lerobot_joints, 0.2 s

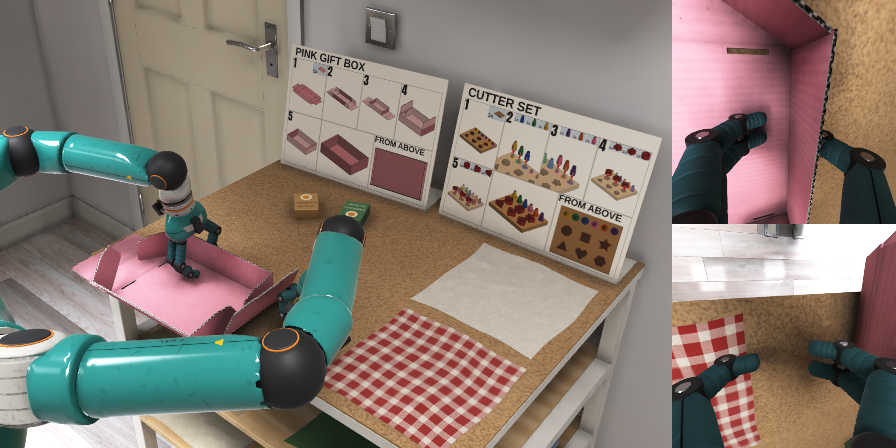R joints 105 86 -71 94 113 -79 -59, 540 -293 52, 0 29 -96, 0 96 29, 47, tips 0 -32 129, 12 31 131, -12 32 131. L joints 115 45 -74 90 -101 85 71, 593 46 23, 23 0 -97, 97 1 23, 33, tips 0 24 141, 12 -26 144, -12 -26 145. Torso joints 342. Base. Camera -197 -973 897, 65 55 -53, 64 -76 0
{"right_j1.pos": 104.8, "right_j2.pos": 86.2, "right_j3.pos": -71.1, "right_j4.pos": 94.4, "right_j5.pos": 112.6, "right_j6.pos": -78.8, "right_j7.pos": -58.6, "right_grip.pos": 37, "right_thumb_x.pos": 0.0, "right_thumb_y.pos": -32.3, "right_thumb_z.pos": 129.0, "right_index_x.pos": 11.5, "right_index_y.pos": 31.4, "right_index_z.pos": 131.2, "right_middle_x.pos": -11.5, "right_middle_y.pos": 32.0, "right_middle_z.pos": 130.7, "left_j1.pos": 115.2, "left_j2.pos": 45.1, "left_j3.pos": -74.5, "left_j4.pos": 89.6, "left_j5.pos": -100.9, "left_j6.pos": 85.4, "left_j7.pos": 70.8, "left_grip.pos": 26, "left_thumb_x.pos": 0.0, "left_thumb_y.pos": 23.8, "left_thumb_z.pos": 140.6, "left_index_x.pos": 11.5, "left_index_y.pos": -26.4, "left_index_z.pos": 144.4, "left_middle_x.pos": -11.5, "left_middle_y.pos": -26.4, "left_middle_z.pos": 144.5, "t1.pos": 342.4, "forward.pos": 0.0, "left.pos": 0.0, "turn_left.pos": 0.0}

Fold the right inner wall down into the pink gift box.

{"right_j1.pos": 104.7, "right_j2.pos": 86.2, "right_j3.pos": -71.1, "right_j4.pos": 94.3, "right_j5.pos": 112.6, "right_j6.pos": -78.8, "right_j7.pos": -58.7, "right_grip.pos": 37, "right_thumb_x.pos": 0.0, "right_thumb_y.pos": -31.9, "right_thumb_z.pos": 129.8, "right_index_x.pos": 11.5, "right_index_y.pos": 31.2, "right_index_z.pos": 131.1, "right_middle_x.pos": -11.5, "right_middle_y.pos": 31.8, "right_middle_z.pos": 130.6, "left_j1.pos": 114.8, "left_j2.pos": 45.0, "left_j3.pos": -74.7, "left_j4.pos": 89.6, "left_j5.pos": -101.3, "left_j6.pos": 85.0, "left_j7.pos": 70.9, "left_grip.pos": 39, "left_thumb_x.pos": 0.0, "left_thumb_y.pos": 32.4, "left_thumb_z.pos": 141.1, "left_index_x.pos": 11.5, "left_index_y.pos": -35.1, "left_index_z.pos": 144.9, "left_middle_x.pos": -11.5, "left_middle_y.pos": -35.4, "left_middle_z.pos": 145.5, "t1.pos": 342.2, "forward.pos": 0.1, "left.pos": 0.0, "turn_left.pos": 0.0}
